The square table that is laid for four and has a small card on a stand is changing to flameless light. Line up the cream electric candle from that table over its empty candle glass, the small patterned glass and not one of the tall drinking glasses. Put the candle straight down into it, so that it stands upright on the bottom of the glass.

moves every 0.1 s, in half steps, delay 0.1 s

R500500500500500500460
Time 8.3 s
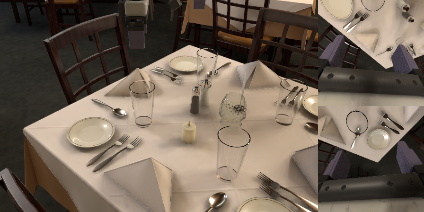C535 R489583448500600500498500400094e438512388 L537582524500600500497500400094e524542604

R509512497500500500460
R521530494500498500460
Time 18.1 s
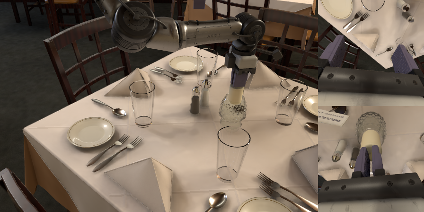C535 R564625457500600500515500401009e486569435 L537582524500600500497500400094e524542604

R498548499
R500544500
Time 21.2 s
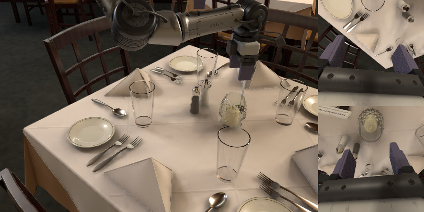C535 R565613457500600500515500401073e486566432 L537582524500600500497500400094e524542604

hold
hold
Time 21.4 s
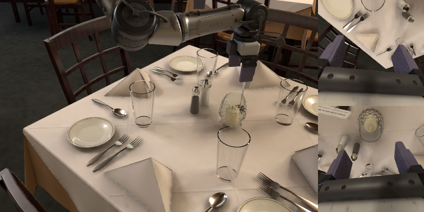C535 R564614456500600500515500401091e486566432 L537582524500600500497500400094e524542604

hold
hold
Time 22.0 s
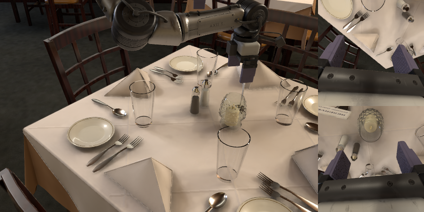C535 R564614457500600500515500401094e486566432 L537582524500600500497500400094e524542604

hold
hold
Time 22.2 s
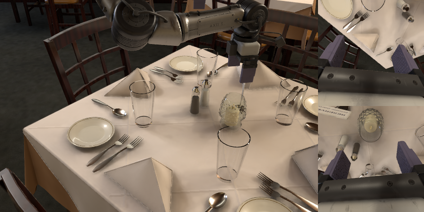C535 R564614457500600500515500401094e486566432 L537582524500600500497500400094e524542604

done
